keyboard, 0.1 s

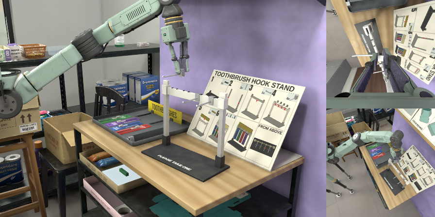R 62 194 1125, 16 98 -10, 87 -10 48, 14. Base. Camera 1350, 0 29 96, 100 0 0

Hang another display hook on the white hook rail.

> d4 f4 s9 q3 j1 x14
